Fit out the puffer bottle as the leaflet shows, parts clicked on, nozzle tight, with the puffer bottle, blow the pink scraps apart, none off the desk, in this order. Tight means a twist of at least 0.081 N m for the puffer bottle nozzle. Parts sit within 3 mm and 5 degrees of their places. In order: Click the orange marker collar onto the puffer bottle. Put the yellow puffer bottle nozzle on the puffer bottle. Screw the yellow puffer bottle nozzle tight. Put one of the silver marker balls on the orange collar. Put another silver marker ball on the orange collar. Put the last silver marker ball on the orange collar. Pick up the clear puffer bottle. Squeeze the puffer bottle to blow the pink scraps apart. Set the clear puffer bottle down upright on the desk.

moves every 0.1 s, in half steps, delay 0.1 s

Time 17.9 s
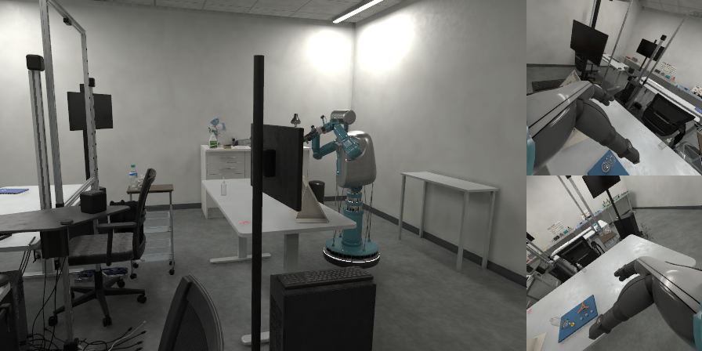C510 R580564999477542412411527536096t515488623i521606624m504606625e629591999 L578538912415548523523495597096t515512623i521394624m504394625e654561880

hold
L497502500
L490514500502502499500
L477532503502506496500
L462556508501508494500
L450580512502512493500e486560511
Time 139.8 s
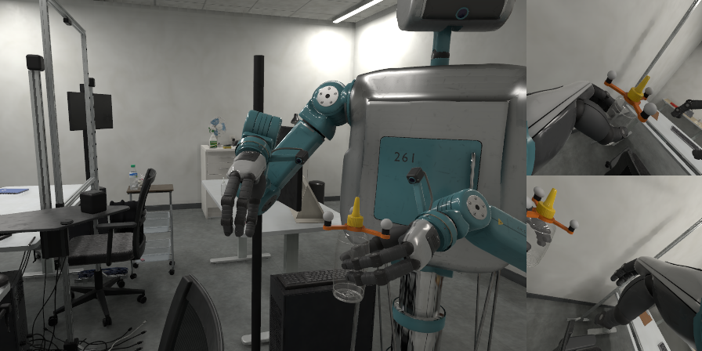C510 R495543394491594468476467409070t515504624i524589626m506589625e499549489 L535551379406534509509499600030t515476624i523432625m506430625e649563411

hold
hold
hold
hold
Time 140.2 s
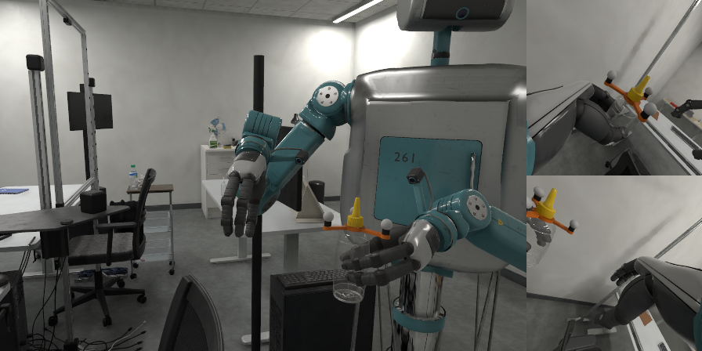C510 R495543394491594468476467409070t515504624i524589626m506589625e499549489 L535551379406534509509499600030t515476624i523432625m506430625e649563411

hold
hold
B500496500
B501490501
B501484501
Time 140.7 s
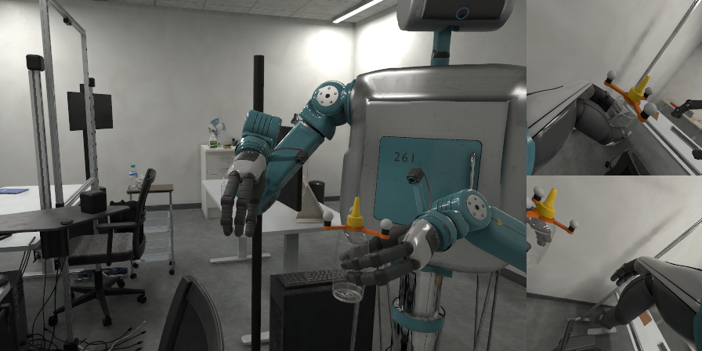C510 R494543394491594468476467409070t515504624i524589626m506589625e497549490 L534551379406534509509499600030t515476624i523432625m506430625e647563411

B502478501
B502471502
B503465502
B504460502
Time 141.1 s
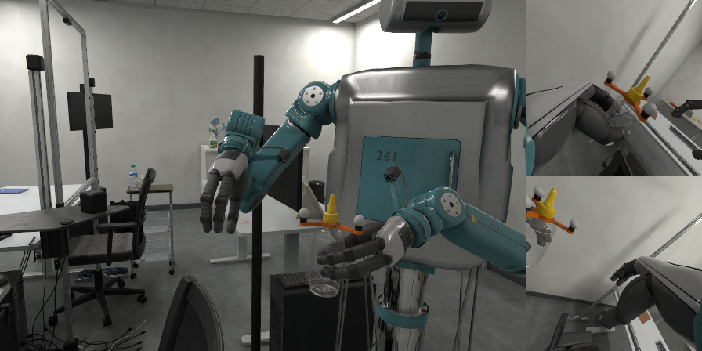C510 R483543399491594468476467409070t515504624i524589626m506589625e486549494 L523551384406534508508499600030t515476624i523432625m506430625e636563417

B504455503
B504451503
B504446503
B505442504
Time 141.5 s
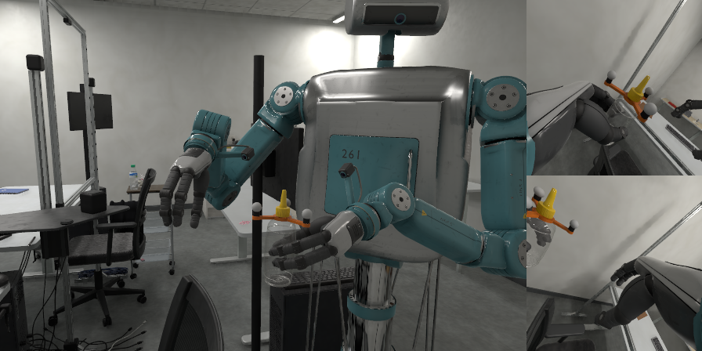C510 R464543407492594468477467408070t515504624i524589626m506589625e466549502 L504551393406534507507499600030t515476624i523432625m506430625e617563426

B505439504
B506436504
B506433504
B506431504
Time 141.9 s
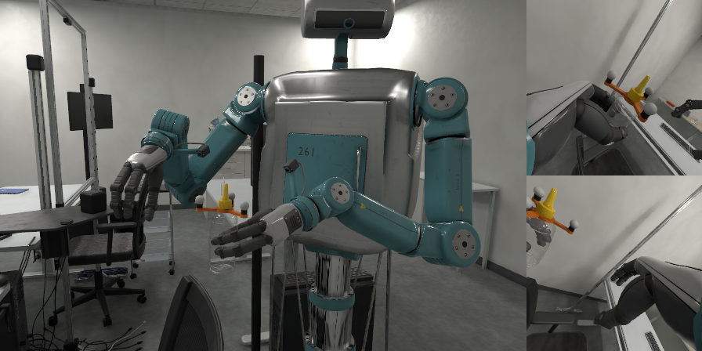C510 R439543417492594468478467408070t515504624i524589626m506589625e440549513 L480551403406534506506499600030t515476624i523432625m506430625e592563439

B506429504
B506428504
B506428505
B506429505
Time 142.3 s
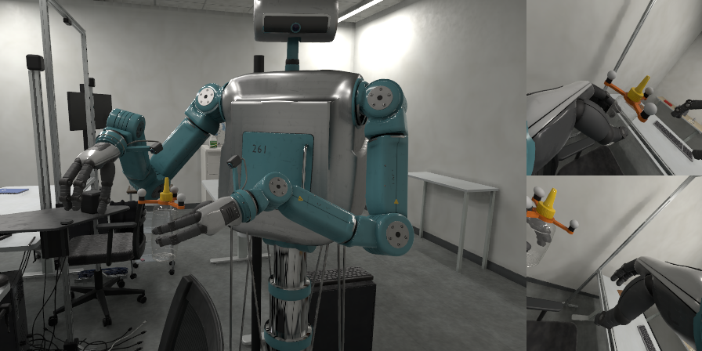C510 R410543429493594468480467408070t515504624i524589626m506589625e410549524 L451551415406534505505499600030t515476624i523432625m506430625e563563452

B506430504
B506431504
B506433504
B506436504
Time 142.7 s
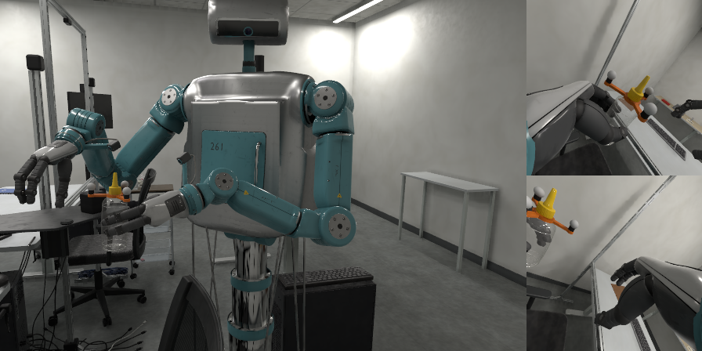C510 R383543439493594467481467408070t515504624i524589626m506589625e382549535 L424551427406534504503499600030t515476624i523432625m506430625e536563464

B505439504
B505442504
B504446503
B504451503
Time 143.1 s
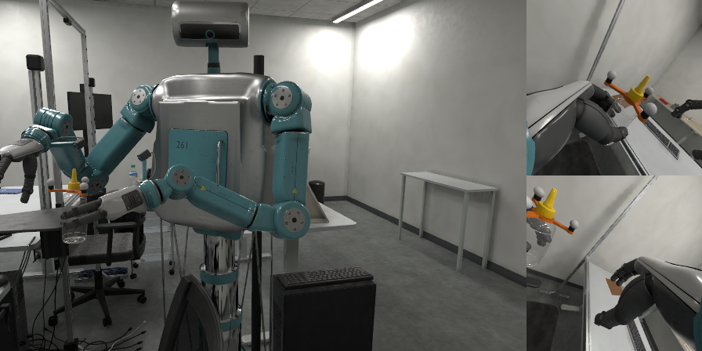C510 R360543448494594467482467407070t515504624i524589626m506589625e358549543 L401551436406534503502499600030t515476624i523432625m506430625e512563475

B504456503
B503461502
B503466502
B502472502
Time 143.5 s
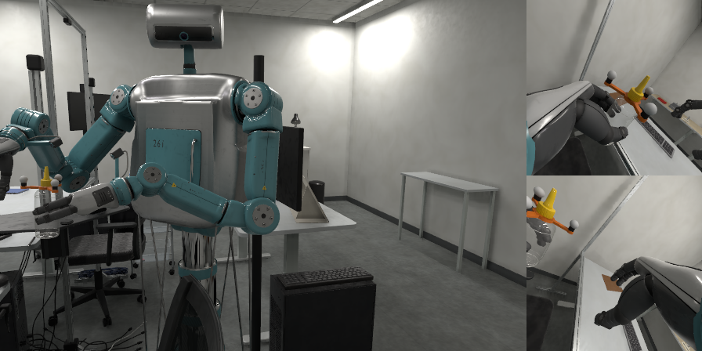C510 R344543454494594467482467407070t515504624i524589626m506589625e341549549 L385551442406534502501499600030t515476624i523432625m506430625e496563482

B502478501
B501484501
B501491501
hold
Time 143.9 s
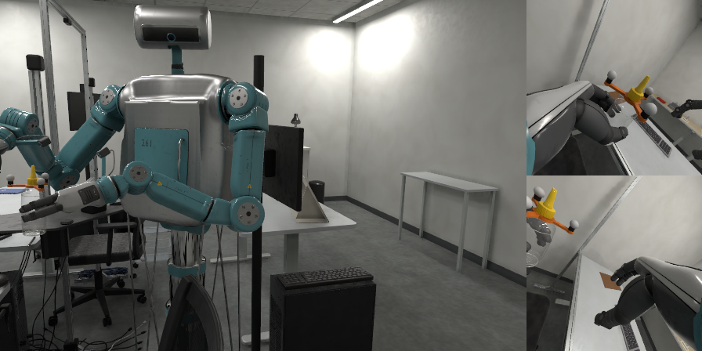C510 R337543456494594467483467407070t515504624i524589626m506589625e334549551 L378551444406534501501499600030t515476624i523432625m506430625e489563485

hold
hold
hold
hold
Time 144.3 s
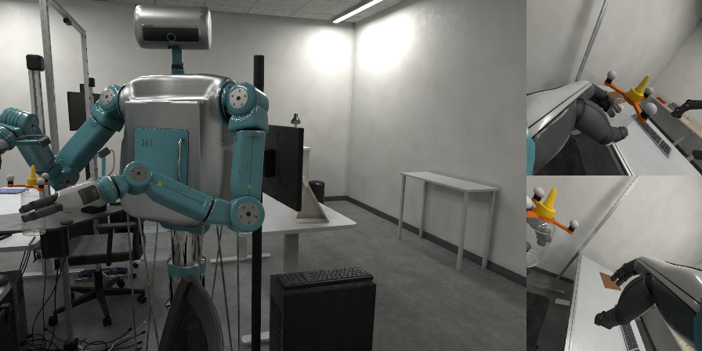C510 R338543456494594467483467407070t515504624i524589626m506589625e334549551 L379551444406534502501499600030t515476624i523432625m506430625e489563484

Lt501492499i500502500m500507498
hold
hold
hold
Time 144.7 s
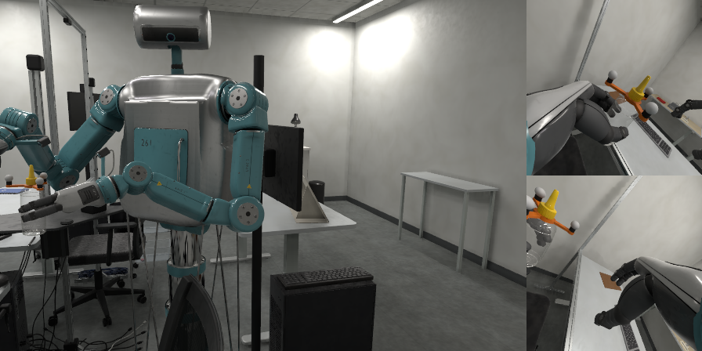C510 R337543456494594467483467407070t515504624i524589626m506589625e334549551 L379551444406534502501499600030t515476624i524432625m506431625e489563484

B499499501
B494493506
B486483515
B477472524
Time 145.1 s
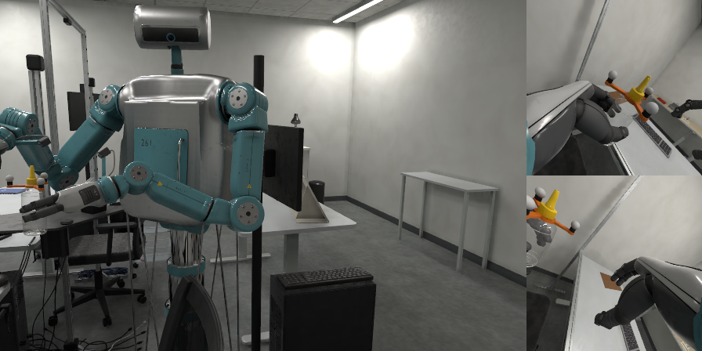C510 R338543457494594468485467407070t515504624i524589626m506589625e332549553 L380551446406534500499498600030t515476624i524432625m506431625e489563489

B470463532
B465457537
B463455539
B464455539
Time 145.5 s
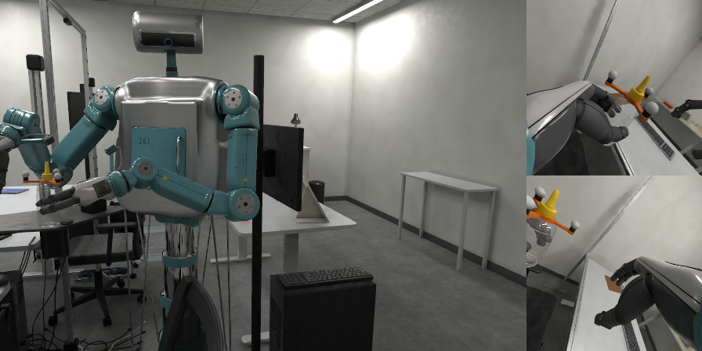C510 R337543468498594467495467406070t515504624i524589626m506589625e321549562 L379551462407534489488499599030t515476624i524432625m506431625e484563516

B467459536
B473466530
B480475522
B488485513
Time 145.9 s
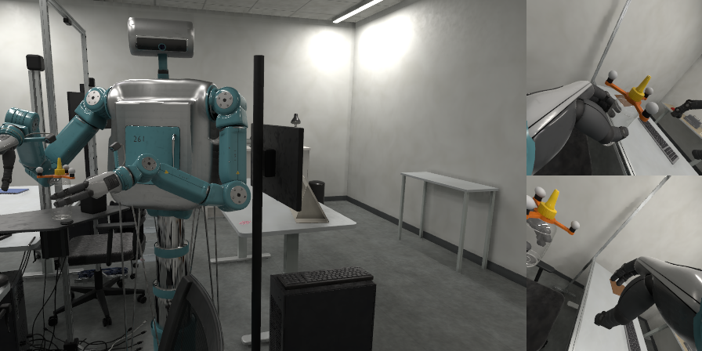C510 R335543477501594467504466406070t515504624i524589626m506589625e311549569 L378551475408534481479499598030t515476624i524432625m506431625e477563538

hold
hold
hold
Lt499491498m500506498
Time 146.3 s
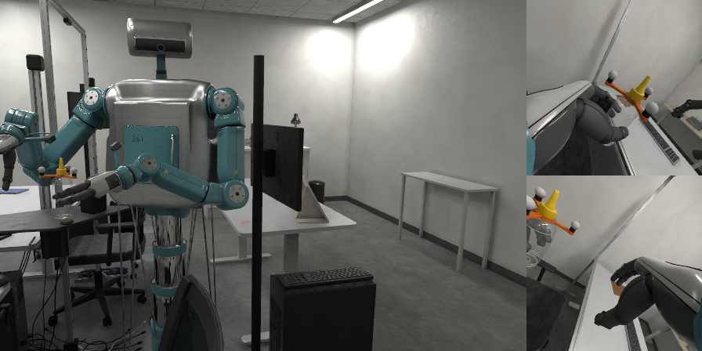C510 R335543477502594467505467406070t515504624i524589626m506589625e310549569 L378551475408534480478498598030t515476624i524432625m506431625e476563540

hold
hold
hold
hold
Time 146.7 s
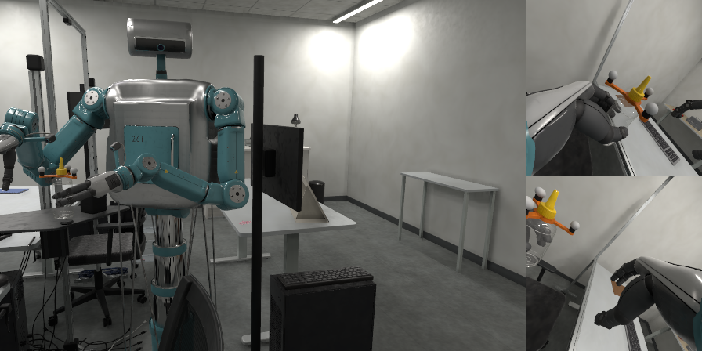C510 R335543477502594467505467406070t515504624i524589626m506589625e310549569 L378551475408534480478499598030t515476624i524432625m506431625e476563540

hold
hold
B498499500
B494497500
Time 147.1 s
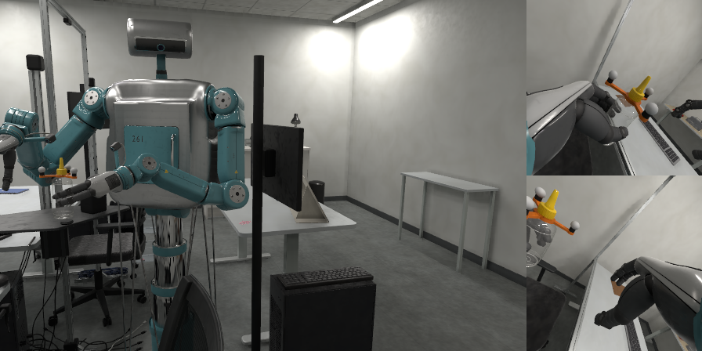C510 R335543477502594467505467406070t515504624i524589626m506589625e310549569 L378551475408534480478499598030t515476624i524432625m506431625e476563540

B488495500
B483493499
B478490499
B473487499
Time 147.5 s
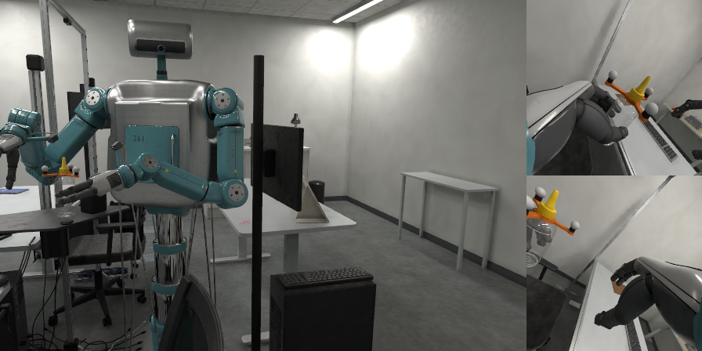C510 R333543485501594467504467406070t515504624i524589626m506589625e308549577 L376551483408534480478499598030t515476624i524432625m506431625e475563547

B468485499
B463484499
B459482499
B456480499
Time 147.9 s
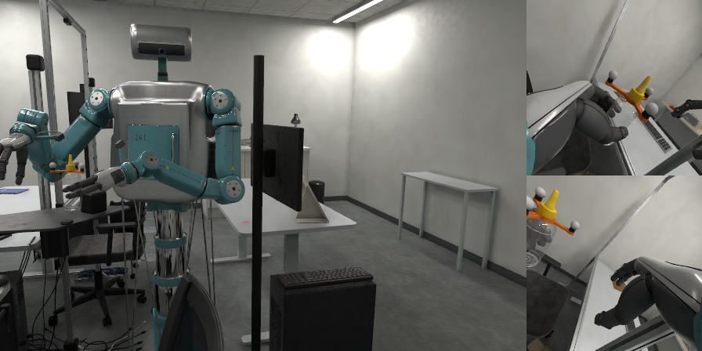C510 R329543502501594467504467406070t515504624i524589626m506589625e305549594 L372551500408534480479499598030t515476624i524432625m506431625e471563564

B452478499
B448477498
B445475498
B442474498
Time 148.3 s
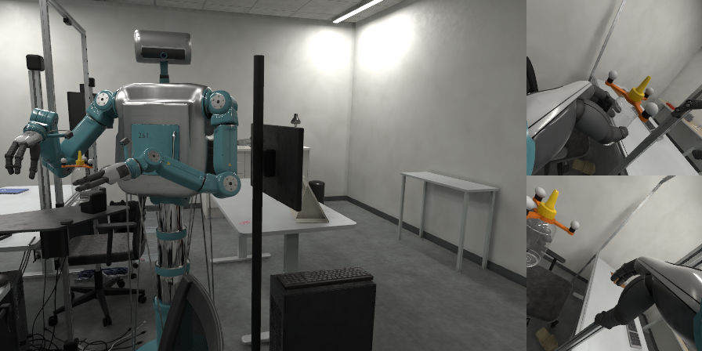C510 R324543527501594467504467406070t515504624i524589626m506589625e300549619 L367551525408534481479499598030t515476624i524432625m506431625e466563588

B440473498
B438472498
B436471498
B435471498
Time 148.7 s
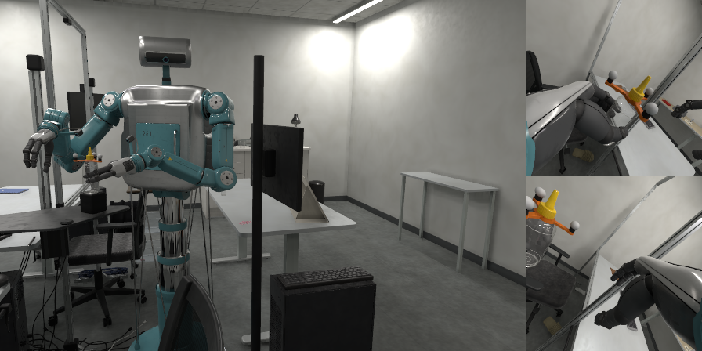C510 R317543557501594467503467406070t515504624i524589626m506589625e294549650 L360551554408534481480499598030t515476624i524432625m506431625e460563618

B434470498
B434470498
B434470498
B434470499
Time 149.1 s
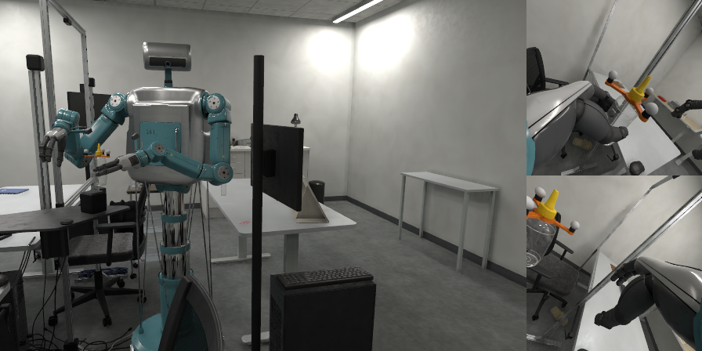C510 R311543589501594467502467406070t515504624i524589626m506589625e288549682 L354551586408534482480499598030t515476624i524432625m506431625e453563649

B435471499
B437472498
B438472498
B440473498
